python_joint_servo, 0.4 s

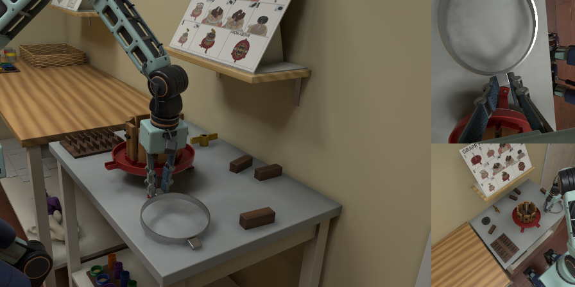R joints 20 39 -25 103 30 52 28, 416 -265 59, 0 18 -98, -100 0 0, 23. Torso joints 294. Base. Camera 19 -1106 550, 51 77 -37, 84 -54 5
arm.servo_j([0.346, 0.688, -0.444, 1.790, 0.531, 0.908, 0.489])
arm.gripper.move(0.023)
torso.move(0.294)
base.move(0.000, 0.000, 0.000)

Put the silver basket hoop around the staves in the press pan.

arm.servo_j([0.583, 0.780, -0.387, 1.459, 0.573, 1.399, 0.424])
arm.gripper.move(0.000)
